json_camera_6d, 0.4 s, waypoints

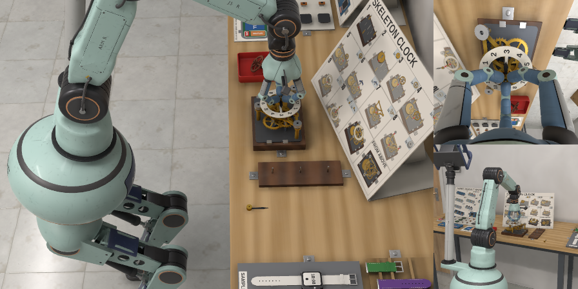R 157 -111 1726, 4 66 75, -89 -32 33, 7, tips 0 -12 132, 10 6 132, -10 6 132. Base. Camera 1315, -4 -66 -75
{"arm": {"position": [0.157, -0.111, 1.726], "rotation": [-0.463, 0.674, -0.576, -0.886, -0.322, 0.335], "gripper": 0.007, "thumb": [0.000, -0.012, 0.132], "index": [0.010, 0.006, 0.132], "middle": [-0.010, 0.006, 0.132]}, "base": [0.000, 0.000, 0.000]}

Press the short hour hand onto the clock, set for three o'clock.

{"arm": {"position": [0.157, -0.108, 1.729], "rotation": [-0.464, 0.674, -0.575, -0.885, -0.323, 0.336], "gripper": 0.000, "thumb": [0.000, -0.001, 0.124], "index": [-0.004, -0.005, 0.119], "middle": [0.005, -0.003, 0.119]}, "base": [0.000, 0.000, 0.000]}
